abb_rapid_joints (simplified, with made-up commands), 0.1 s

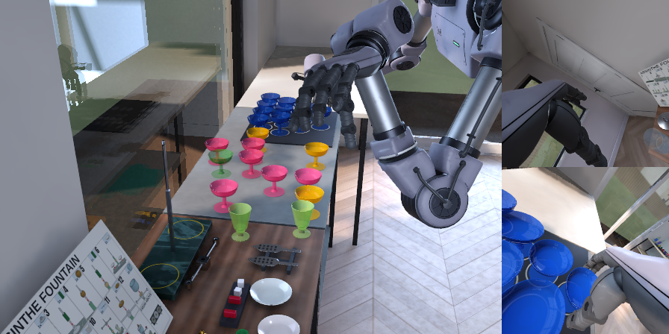R joints -4 47 65 14 -80 111, 270 -739 71, 0 0 -100, -50 -87 0, 83, tips 15 -2 124, 25 96 125, 5 96 125, -11 40 65, -27 38 59. L joints 20 19 138 -39 -109 8, 387 465 476, 10 57 -81, -68 -56 -48, 96, tips 15 12 123, 26 -105 124, 5 -106 125, -16 -106 122, -40 -102 103. Torso joints 740. Base. Camera 470 1165 762, 3 -90 -44, -100 -3 -1
T_ROB_R: MoveAbsJ [-3.6,46.7,64.5,14.0,-79.7,110.7], v10, fine, tool0;
T_ROB_R: g_MoveTo 83.3;
T_ROB_R: Set_thumb [15.0,-2.3,124.1];
T_ROB_R: Set_index [25.0,96.2,125.5];
T_ROB_R: Set_middle [5.0,95.9,125.5];
T_ROB_R: Set_ring [-11.3,40.2,65.1];
T_ROB_R: Set_little [-27.0,37.6,59.1];
T_ROB_L: MoveAbsJ [19.6,18.7,138.1,-38.7,-108.7,7.9], v10, fine, tool0;
T_ROB_L: g_MoveTo 96.0;
T_ROB_L: Set_thumb [15.0,12.0,123.1];
T_ROB_L: Set_index [25.9,-105.4,124.4];
T_ROB_L: Set_middle [5.0,-106.2,125.3];
T_ROB_L: Set_ring [-16.1,-106.4,121.7];
T_ROB_L: Set_little [-39.7,-102.0,103.2];
Set_torso [740.2];
Set_base [0.0,0.0,0.0];

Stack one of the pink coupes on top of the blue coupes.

T_ROB_R: MoveAbsJ [-4.6,47.8,66.3,15.1,-80.7,111.2], v80, fine, tool0;
T_ROB_R: g_MoveTo 83.5;
T_ROB_R: Set_thumb [15.3,-1.9,124.2];
T_ROB_R: Set_index [24.8,96.0,125.5];
T_ROB_R: Set_middle [5.0,96.1,125.5];
T_ROB_R: Set_ring [-11.4,40.3,65.5];
T_ROB_R: Set_little [-27.3,37.5,58.6];
T_ROB_L: MoveAbsJ [19.6,18.6,138.1,-38.7,-108.7,7.9], v10, fine, tool0;
Set_base [0.0,0.1,0.0];
